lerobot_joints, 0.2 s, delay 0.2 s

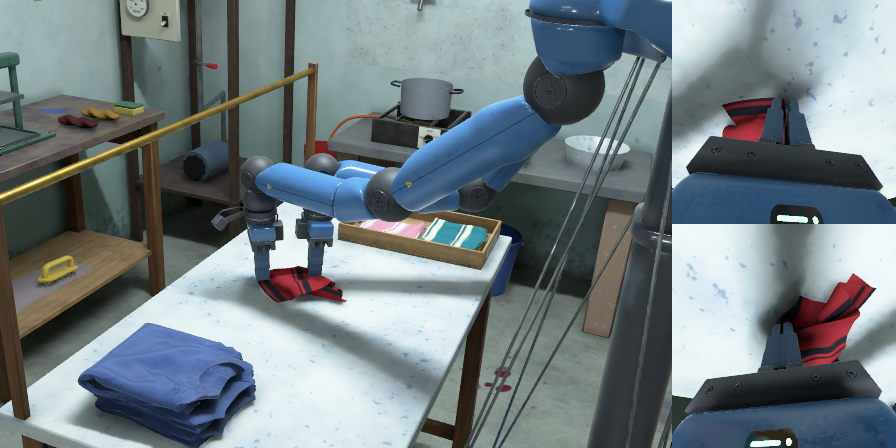R joints -24 27 75 2 -99 -11, 553 4 29, 2 5 -100, -57 82 3, 2. L joints -14 43 47 2 -91 -131, 647 69 29, -3 -3 -100, 58 -82 1, 10. Torso joints 670. Base. Camera -20 1340 759, 34 -86 -39, -92 -39 5
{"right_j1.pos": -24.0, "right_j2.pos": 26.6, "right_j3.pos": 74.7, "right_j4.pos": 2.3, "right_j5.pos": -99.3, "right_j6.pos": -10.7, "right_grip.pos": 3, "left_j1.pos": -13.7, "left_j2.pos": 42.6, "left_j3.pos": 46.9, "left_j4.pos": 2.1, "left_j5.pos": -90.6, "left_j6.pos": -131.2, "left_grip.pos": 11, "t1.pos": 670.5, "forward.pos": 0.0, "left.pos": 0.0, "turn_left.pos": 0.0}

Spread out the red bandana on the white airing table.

{"right_j1.pos": -23.8, "right_j2.pos": 26.6, "right_j3.pos": 74.6, "right_j4.pos": 2.2, "right_j5.pos": -99.2, "right_j6.pos": -10.9, "right_grip.pos": 15, "left_j1.pos": -13.7, "left_j2.pos": 42.7, "left_j3.pos": 46.8, "left_j4.pos": 2.1, "left_j5.pos": -90.5, "left_j6.pos": -131.2, "left_grip.pos": 27, "t1.pos": 670.5, "forward.pos": 0.0, "left.pos": 0.1, "turn_left.pos": 0.0}
